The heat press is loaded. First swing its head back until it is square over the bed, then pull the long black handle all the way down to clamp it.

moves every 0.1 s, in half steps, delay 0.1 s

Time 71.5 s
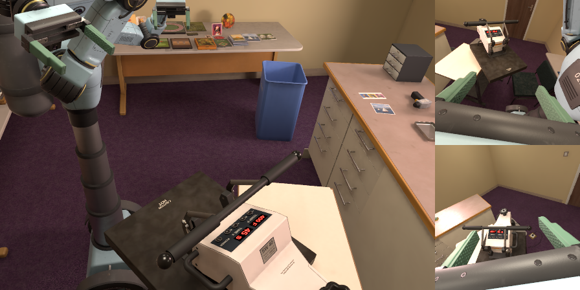C538 R442573399579538452450497414110e443560485 L463613563511547413401502488110e426649637

hold
R506508497497502503500
R514520492494502508500
R533544483487504518500
R553572472476506527500
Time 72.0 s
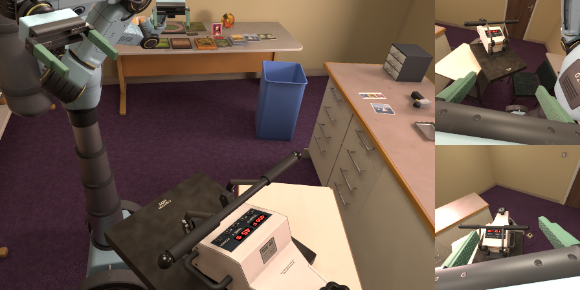C538 R444576398577540450449492414110e445562485 L462613563511547413401502488110e426649637

R566588466470506536500
R569590460470504541500
R565588459471498543500
R560582458474494543500
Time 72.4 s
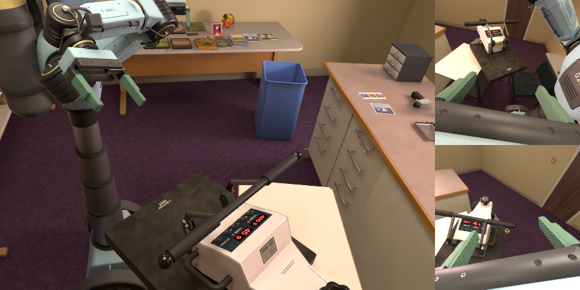C538 R459595390563548438453460421110e461580487 L463613563511548413401502488110e426649637

R555576457478488544500
R554572458483484543493
R550570459487478542500
R543568461491474544487e518542461
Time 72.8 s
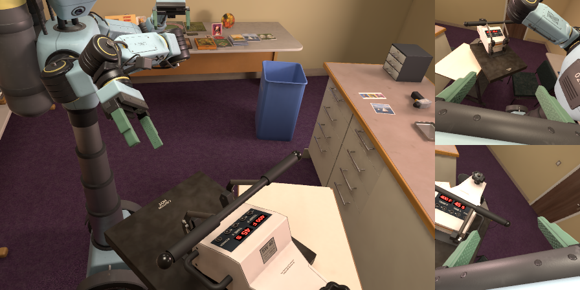C538 R471611381552557436479436426103e471599483 L463613563511548413401502488110e426649637

R540566463497472544500e513528458
R537566466503470541492e512526451
R535568467506468538500e511528447
R532570467508466539493e508524447
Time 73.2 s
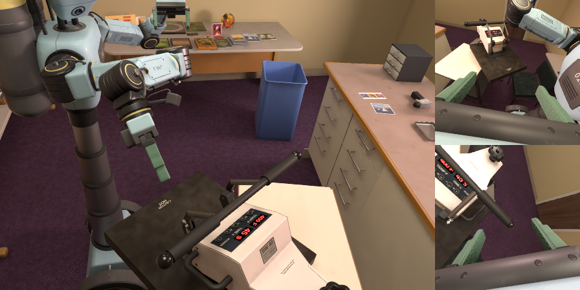C538 R480626373544572446517434427086e474607473 L463613563511547413401502488110e426649637

R531570471510466537500
R529572473511468536497
R525566477513470532500
R521556481512474527500
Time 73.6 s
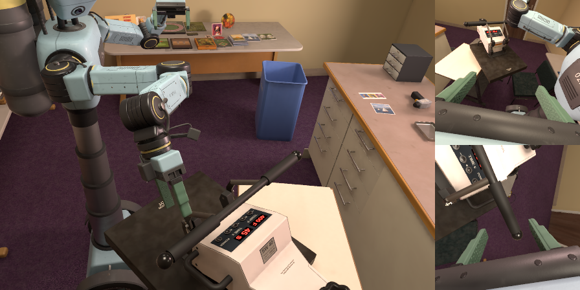C538 R488644366531588464555452432076e475614458 L463613563511547413401502488110e426649637

R515540486509482519500
R509522495504490510500
R504510499501496504500
hold
